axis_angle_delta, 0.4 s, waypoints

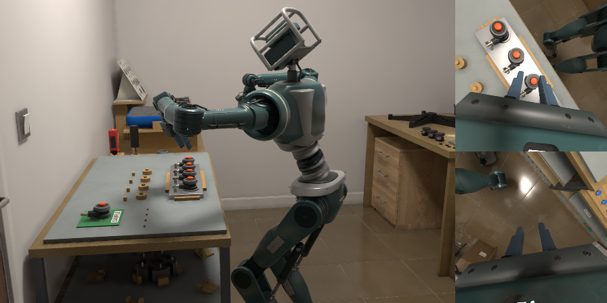R 360 -308 172, 0 0 -100, 100 1 0, 31. L 376 228 176, -9 -49 -87, -98 18 0, 31. Base. Camera -632 1692 585, 47 -85 -24, -87 -49 -2

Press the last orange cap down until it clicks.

right position: 0.0 0.0 0.0
left position: 0.0 0.0 3.0; rotation: -0.20 0.96 -0.18 0.1
base: 0.0 0.0 0.0
